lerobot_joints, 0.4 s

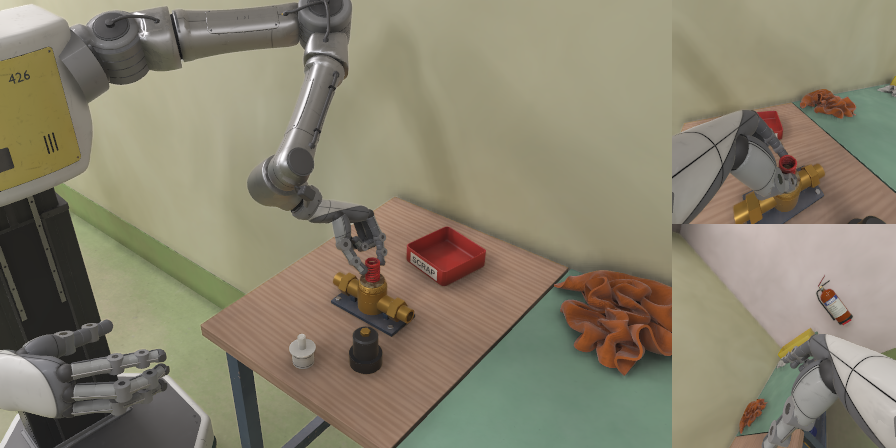R joints 32 34 -15 90 -83 40 -151, 677 -86 1130, -2 98 -18, 99 4 11, 104, tips 9 -10 133, 25 112 135, 7 113 135, -11 113 131. L joints 67 78 -92 121 -150 85 -7, 558 423 911, 60 -5 -80, -8 -100 0, 12, tips 15 -31 134, 16 -72 136, 7 -47 80, -11 -43 71. Torso joints 755. Base. Camera 1276 -284 1665, -63 55 -55, 67 74 -3
{"right_j1.pos": 32.3, "right_j2.pos": 34.5, "right_j3.pos": -14.8, "right_j4.pos": 89.9, "right_j5.pos": -83.4, "right_j6.pos": 39.6, "right_j7.pos": -150.6, "right_grip.pos": 100, "right_thumb_x.pos": 8.8, "right_thumb_y.pos": -9.9, "right_thumb_z.pos": 133.1, "right_index_x.pos": 24.9, "right_index_y.pos": 112.2, "right_index_z.pos": 134.9, "right_middle_x.pos": 6.5, "right_middle_y.pos": 112.7, "right_middle_z.pos": 135.3, "right_ring_x.pos": -11.4, "right_ring_y.pos": 113.1, "right_ring_z.pos": 131.3, "left_j1.pos": 67.3, "left_j2.pos": 77.6, "left_j3.pos": -91.9, "left_j4.pos": 121.3, "left_j5.pos": -150.4, "left_j6.pos": 84.7, "left_j7.pos": -6.8, "left_grip.pos": 12, "left_thumb_x.pos": 15.3, "left_thumb_y.pos": -30.8, "left_thumb_z.pos": 134.3, "left_index_x.pos": 16.4, "left_index_y.pos": -72.0, "left_index_z.pos": 135.6, "left_middle_x.pos": 6.7, "left_middle_y.pos": -47.0, "left_middle_z.pos": 80.4, "left_ring_x.pos": -10.8, "left_ring_y.pos": -43.3, "left_ring_z.pos": 71.3, "t1.pos": 754.5, "forward.pos": 0.0, "left.pos": 0.0, "turn_left.pos": 0.0}

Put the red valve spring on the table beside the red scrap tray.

{"right_j1.pos": 32.2, "right_j2.pos": 34.5, "right_j3.pos": -14.8, "right_j4.pos": 90.0, "right_j5.pos": -83.4, "right_j6.pos": 39.6, "right_j7.pos": -150.6, "right_grip.pos": 100, "right_thumb_x.pos": 8.8, "right_thumb_y.pos": -9.9, "right_thumb_z.pos": 133.1, "right_index_x.pos": 24.9, "right_index_y.pos": 112.2, "right_index_z.pos": 134.9, "right_middle_x.pos": 6.5, "right_middle_y.pos": 112.7, "right_middle_z.pos": 135.4, "right_ring_x.pos": -11.4, "right_ring_y.pos": 113.0, "right_ring_z.pos": 131.4, "left_j1.pos": 67.7, "left_j2.pos": 78.1, "left_j3.pos": -91.7, "left_j4.pos": 121.6, "left_j5.pos": -149.9, "left_j6.pos": 84.8, "left_j7.pos": -7.2, "left_grip.pos": 0, "left_thumb_x.pos": 17.4, "left_thumb_y.pos": -52.1, "left_thumb_z.pos": 127.9, "left_index_x.pos": 19.5, "left_index_y.pos": -51.3, "left_index_z.pos": 129.1, "left_middle_x.pos": 6.7, "left_middle_y.pos": -47.0, "left_middle_z.pos": 76.4, "left_ring_x.pos": -10.8, "left_ring_y.pos": -43.4, "left_ring_z.pos": 66.7, "t1.pos": 754.6, "forward.pos": 0.0, "left.pos": 0.0, "turn_left.pos": 0.0}
